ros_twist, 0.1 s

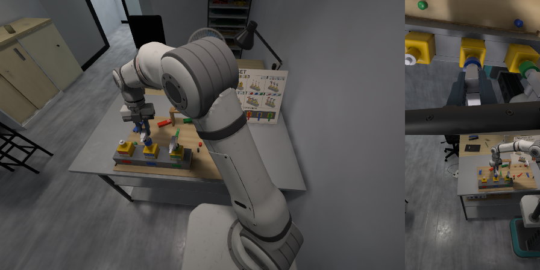R 388 440 986, -21 -5 -98, 23 -97 0, 17. Base. Camera 0 159 1489, 62 7 -78, 11 -99 0

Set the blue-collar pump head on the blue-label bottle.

twist: {linear: {x: -0.016, y: 0.000, z: -0.008}, angular: {x: 0.00, y: 0.00, z: 0.00}}
gripper: {position: 0.000}
cmd_vel: {linear: {x: 0.000, y: 0.000}, angular: {z: 0.00}}
